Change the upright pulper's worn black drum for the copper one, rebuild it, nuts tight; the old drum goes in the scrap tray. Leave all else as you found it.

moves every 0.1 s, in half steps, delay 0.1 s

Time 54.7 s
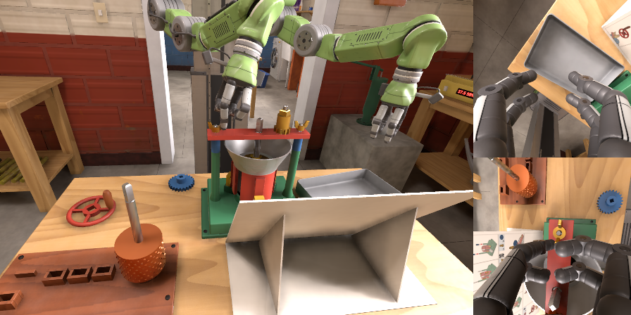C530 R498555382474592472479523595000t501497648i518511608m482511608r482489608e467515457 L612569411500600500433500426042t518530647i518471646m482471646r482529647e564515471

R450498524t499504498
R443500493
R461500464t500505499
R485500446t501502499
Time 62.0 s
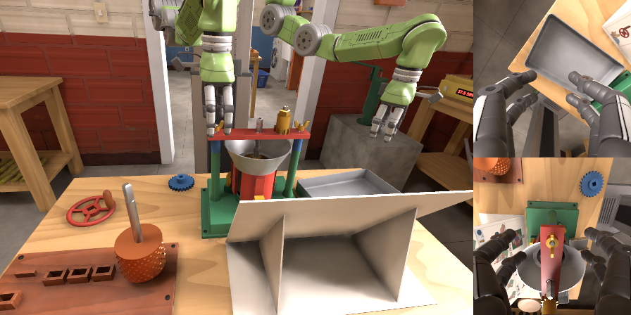C530 R492554381500600500480500598092t519444647i518551647m482551647r482453646e461511449 L612569411500600500433500426042t518530647i518471646m482471646r482529647e564515471

Rt500505500i500495500m500495500r500505500
Rt500505500i500495500m500495500r500505500
Rt500505500i500495500m500495500r500505500
Rt500505500i500495500m500495500r500505500
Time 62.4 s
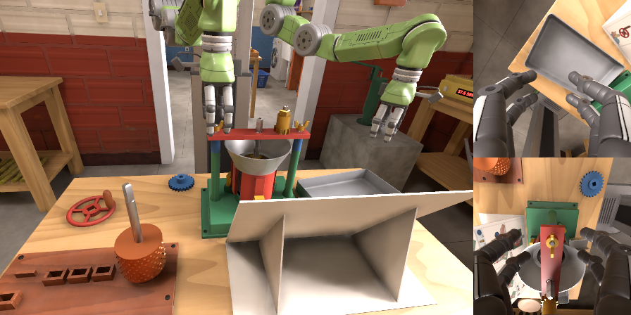C530 R492554381500600500480500598080t519450647i518546647m482545647r482459646e461511449 L612569411500600500433500426042t518530647i518471646m482471646r482529647e564515471

Rt500505500i500495500m500495500r500505500
Rt500504500i500495500m500495500r500505500
Rt500505500i500495500m500495500r500505500
Rt500505500i500495500m500495500r500505500
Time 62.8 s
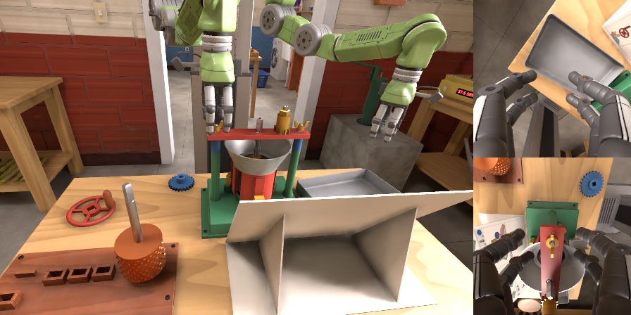C530 R492554381500600500480500598068t519456647i518540647m482540647r482465646e461511449 L612569411500600500433500426042t518530647i518471646m482471646r482529647e564515471

Rt500505500i500495500m500495500r500505500
Rt500505500i500495500m500495500r500505500
Rt500505500i500495500m500495500r500505500
Rt500505500i500495500m500495500r500505500
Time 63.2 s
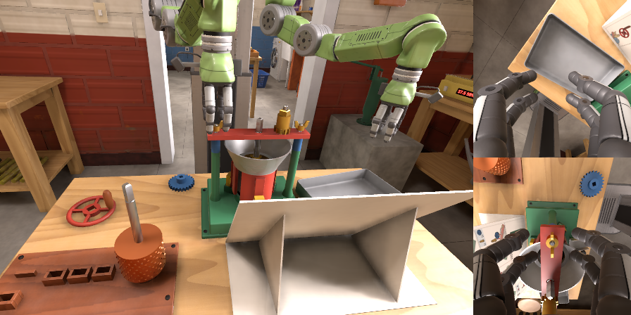C530 R492554381500600500480500598056t519462647i518534647m482534647r482471646e461511449 L612569411500600500433500426042t518530647i518471646m482471646r482529647e564515471

Rt500505500i500495500m500495500r500505500
Rt500505500i500495500m500495500r500504500
Rt500505500i500495500m500495500r500504500
Rt500505500i500495500m500495500r500504500
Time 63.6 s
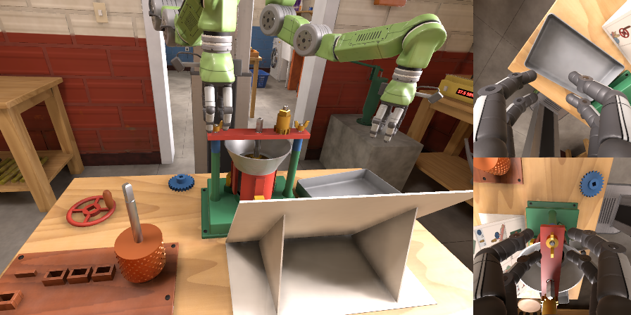C530 R492554381500600500480500598044t519468647i518528647m482528647r482477646e461511449 L612569411500600500433500426042t518530647i518471646m482471646r482529647e564515471

Rt500505500i500495500m500495500r500504500
Rt500505500i500495500m500495500r500504500
Rt500505500i500495500m500495500r500504500
Rt500505500i500495500m500495500r500504500
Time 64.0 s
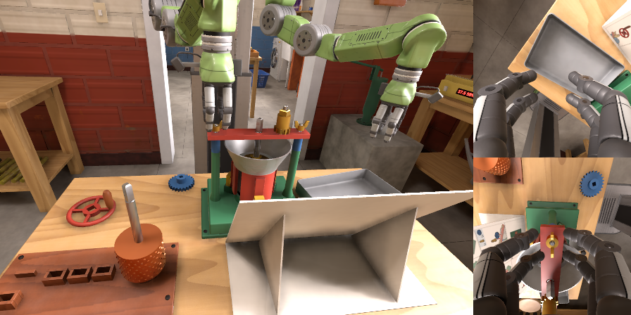C530 R492554381500600500480500598032t519475647i518523647m482522647r482481646e461511449 L612569411500600500433500426042t518530647i518471646m482471646r482529647e564515471

Rt500505500i500495500m500495500r500504500
Rt500505500i500495500m500495500r500504500
Rt500505500i500495500m500495500r500504500
Rt500505500i500495500m500495500r500504500
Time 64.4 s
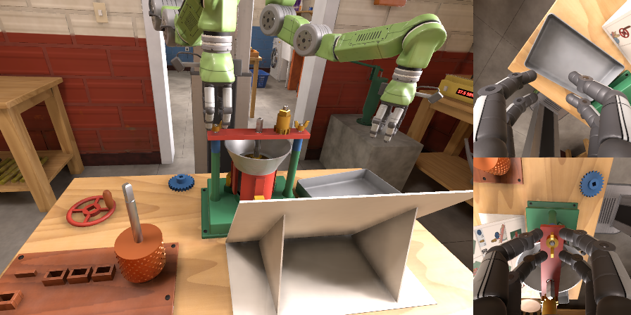C530 R492554381500600500480500598019t519481647i518517647m482517647r482486646e461511449 L612569411500600500433500426042t518530647i518471646m482471646r482529647e564515471

Rt500505500i500495500m500495500r500504500
Rt500505500i500495500m500495500r500505500
Rt500505500i500495500m500495500r500505500
Rt500505500i500495500m500495500r500505500
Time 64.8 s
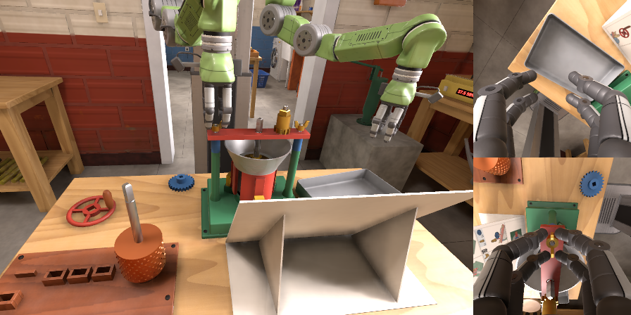C530 R492554381500600500480500598007t519488647i518511647m482511647r482490646e461511449 L612569411500600500433500426042t518530647i518471646m482471646r482529647e564515471

Rt500505500i500494500m500499500r500500499
Rt500503499i500495498m500495498r500505498
Rt500507496i500488494m500487494r500513494
Rt500512493i500481489m500480490r500520490
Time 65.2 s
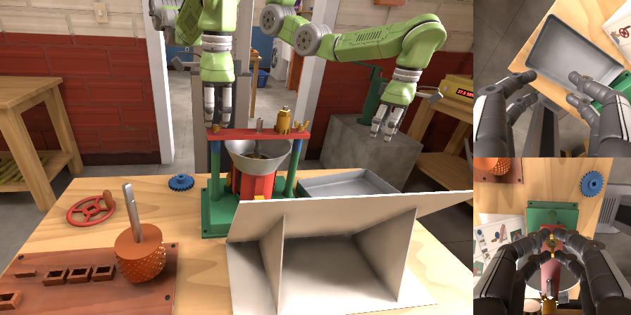C530 R492554381500600500480500598001t519491647i518508648m482510647r482491647e461511449 L612569411500600500433500426042t518530647i518471646m482471646r482529647e564515471

Rt500514493i500480489m500479489r500520490
R497490503i500481490
R497480503i500482490
R496474501
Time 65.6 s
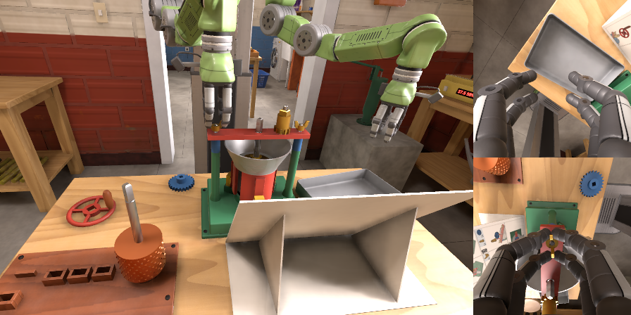C530 R492553381500600500480500598000t519491646i518507646m482508647r482493646e461510449 L612569411500600500433500426042t518530647i518471646m482471646r482529647e564515471

R498470500
R499478502
hold
hold
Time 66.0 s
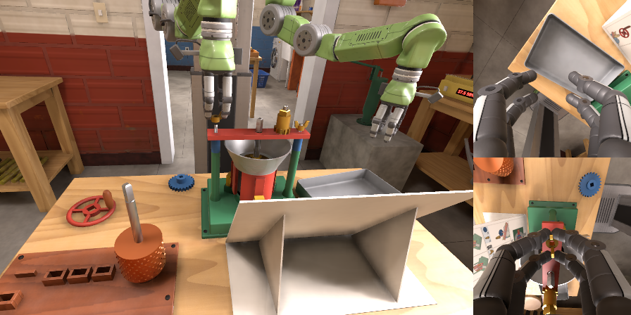C530 R492548381500600499480500598000t519492646i518507646m482508646r482493646e461507449 L612569411500600500433500426042t518530647i518471646m482471646r482529647e564515471

hold
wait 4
R492498527
R485500551
R479504575500502500500
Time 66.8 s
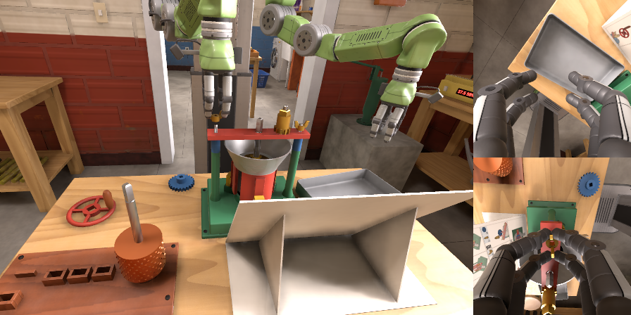C530 R492548383500600500480500598000t519492646i518507646m482508646r482493646e460508451 L612569411500600500433500426042t518530647i518471646m482471646r482529647e564515471

R476508592
R474518601502504500500
R474532599
R476552588502502501500
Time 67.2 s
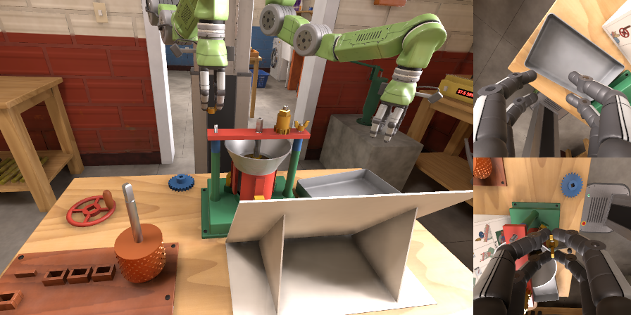C530 R488550401500600499482501598000t519492646i518507646m482508646r482493646e454512467 L612569411500600500433500426042t518530647i518471646m482471646r482529647e564515471

R479570575502504501500
R482588556e470546556
R486598536500502500500
R491604523500502500500
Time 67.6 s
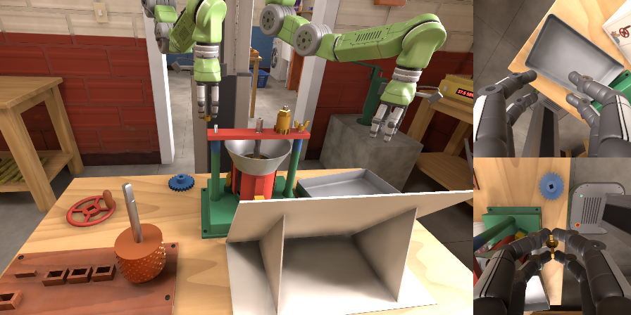C530 R483565417500600500484500599000t519492646i518507646m482508646r482493646e446521482 L612569411500600500433500426042t518530647i518471646m482471646r482529647e565515471

R495604512500504500500
R496604507
R495604505
R497604503
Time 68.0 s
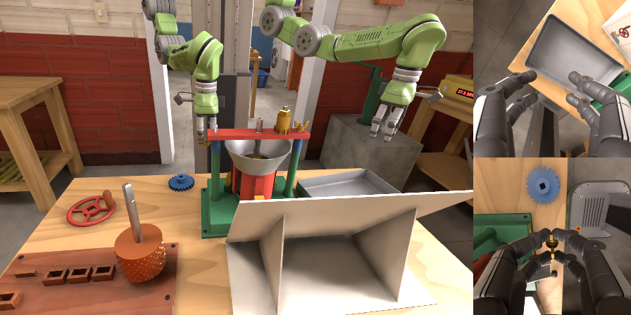C530 R482587420499600500486500599000t519492646i518507646m482508646r482493646e444531486 L612569411500600500433500426042t518530647i518471646m482471646r482529647e564515471

R497600503
R497588503
R499576502
R498556500
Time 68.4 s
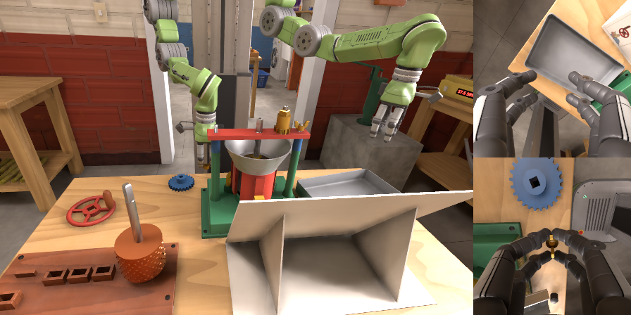C530 R482609421499600501486499599000t519492646i518507646m482508646r482493646e444537487 L612569411500600500433500426042t518530647i518471646m482471646r482529647e564515471

R498538500
R499518502
R499504502
hold
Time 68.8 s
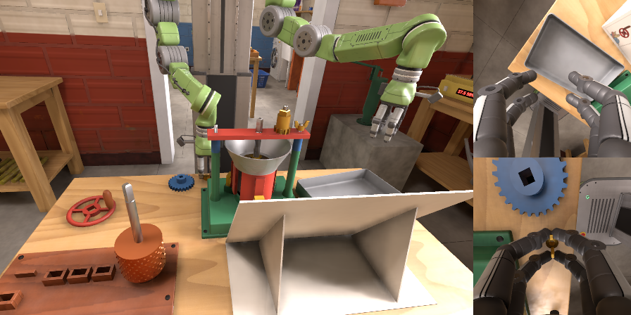C530 R482618421500600500486500599000t519492646i518507646m482508646r482493646e444539486 L612569411500600500433500426042t518530647i518471646m482471646r482529647e564515471

hold
R498498500500502500500
hold
Rt500507497i500491496m500490496r500510496
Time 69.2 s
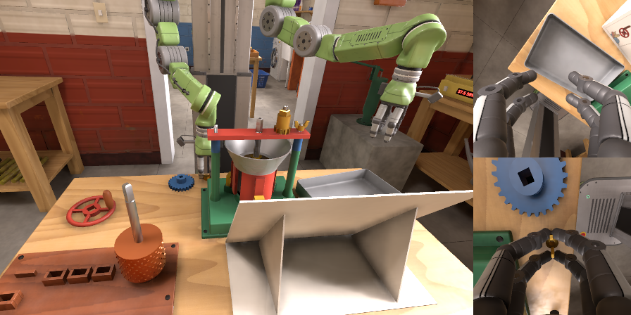C530 R482618421500600500487500599000t519492646i518507646m482508646r482493646e444539486 L612569411500600500433500426042t518530647i518471646m482471646r482529647e564515471

Rt500501500i500499500m500499500r500501500
Rt500499500i500501500m500501500r500499500
Rt500498500i500501500m500501500r500499500
Rt500498499i500501499m500502499r500498499
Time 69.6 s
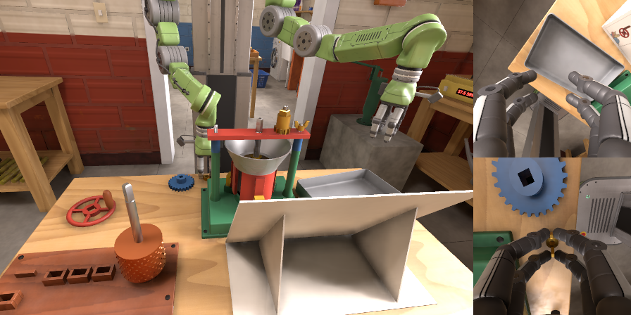C530 R482618421500600500487500599003t519490647i518509647m482510647r482491647e444539486 L612569411500600500433500426042t518530647i518471646m482471646r482529647e564515471

Rt500497499i500502499m500502499r500498499
Rt500492500i500509500m500508500r500491500
Rt500489500i500513500m500512500r500487500
Rm500510500
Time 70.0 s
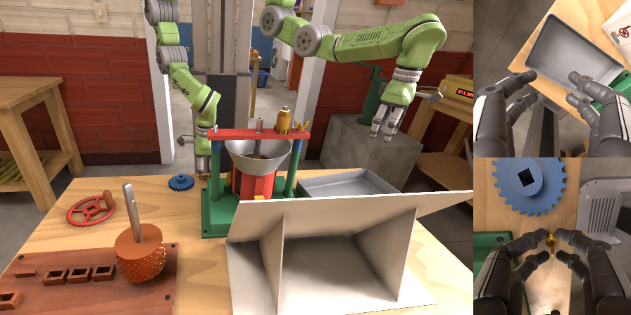C530 R482618421500600500487500599014t519484646i518514646m482515647r482486646e444539486 L612569411500600500433500426042t518530647i518471646m482471646r482529647e564515471

hold
hold
hold
R498488500
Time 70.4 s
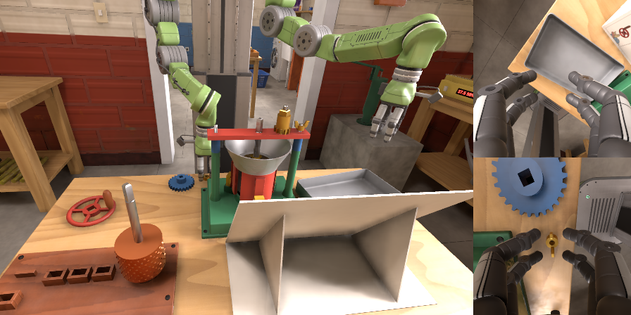C530 R482618421500600500487500599029t519477646i518522646m482523647r482477646e444539486 L612569411500600500433500426042t518530647i518471646m482471646r482529647e564515471

R498466500
R502438501
R505416505
R515404505
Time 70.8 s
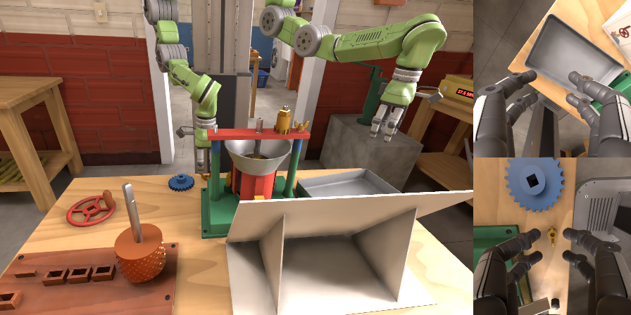C530 R482609420500600500487500599029t519477646i518523646m482523647r482477646e443537487 L612569411500600500433500426042t518530647i518471646m482471646r482529647e564515471

R528402506
R543404506
R553408508
R562412508
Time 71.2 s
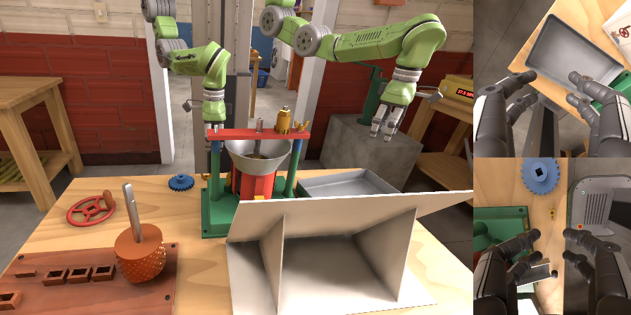C530 R489588422500600499487501599029t519477646i518523646m482523647r482477646e444533485 L612569411500600500433500426042t518530647i518471646m482471646r482529647e565515471

R568416509
R574422507
R579428506
R583434505
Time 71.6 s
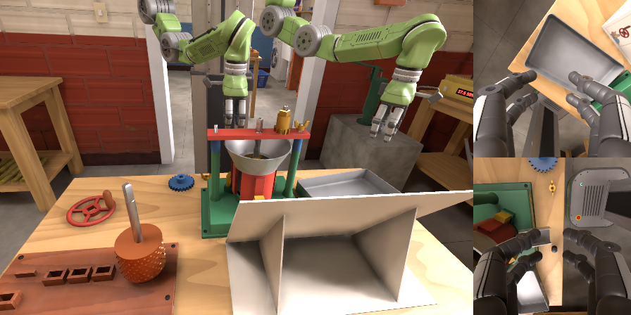C530 R505571423499600500487500599029t519477646i518523646m482523647r482477646e451527478 L612569411500600500433500426042t518530647i518471646m482471646r482529647e564515471

R585440505
R586442500
R589444495500498498500e565450464 Le500502500
R586446482e568446459 Le499494502
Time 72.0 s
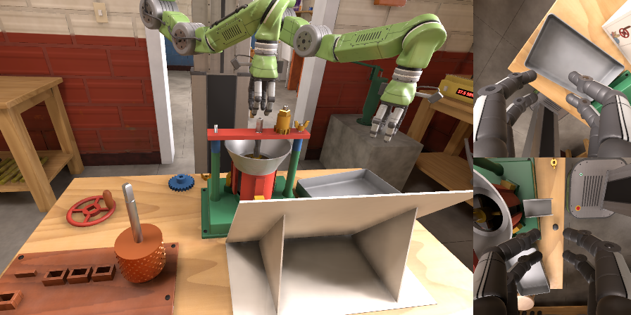C530 R524558423499600500487500599029t519477646i518523646m482523647r482477646e464519470 L612569411500600500433500426042t518530647i518471646m482471646r482529647e564515471

R579454461
R563466438
R546476415
R528488403
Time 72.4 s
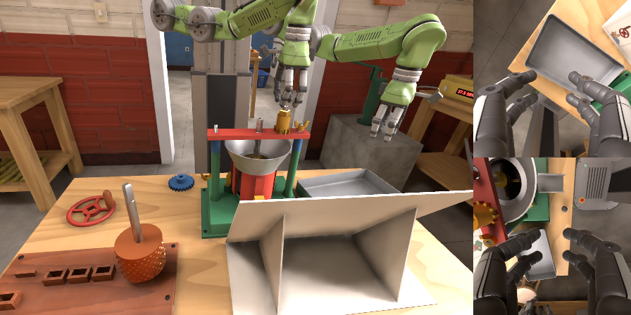C530 R540549413499600500486500599029t519477646i518523646m482523647r482477646e480508460 L612569411500600500433500426042t518530647i518471646m482471646r482529647e564515471

R514496402
R504498413
R501500428
R499500453
